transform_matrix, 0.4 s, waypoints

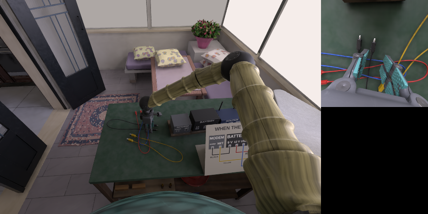R 740 -70 43, 0 -1 -100, -93 37 -1, 43. Base. Head -12 45. Camera 130 -18 851, 69 -15 -71, -21 -98 0
matrix: -0.366 -0.931 0.004 0.740 -0.931 0.366 -0.008 -0.070 0.005 -0.007 -1.000 0.043; gripper: 0.043
base: 0.000 0.000 0.000
head: -0.211 0.786

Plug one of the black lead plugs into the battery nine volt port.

matrix: -0.365 -0.931 0.010 0.739 -0.931 0.365 -0.006 -0.069 0.002 -0.012 -1.000 0.040
